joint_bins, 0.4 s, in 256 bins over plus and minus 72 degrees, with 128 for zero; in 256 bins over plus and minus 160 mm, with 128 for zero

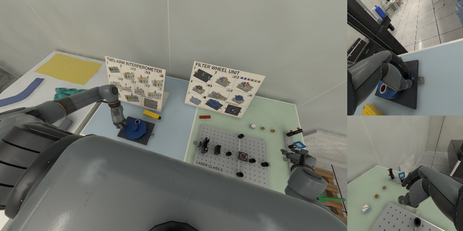R joints -46 74 -12 118 -24 -48 172, 379 -492 162, 63 11 -77, 16 -99 0, 29, tips 17 24 124, 26 69 125, 6 70 124, -13 41 67. L joints 5 68 -35 73 -89 90 23, 307 430 58, 1 0 -100, 85 53 0, 25, tips 17 -26 124, 25 -67 124, 6 -67 124, -13 -40 67. Torso joints 872. Base. Head 17 62. Camera 112 19 747, 45 14 -88, 29 -96 0

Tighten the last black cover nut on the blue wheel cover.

128 128 128 128 128 128 128 77 128 128 128 128 128 128 128 128 128 128 128 128 95 126 155 133 160 95 180 65 128 128 128 128 128 128 128 128 128 128 128 128 128 128 128 128 128 128
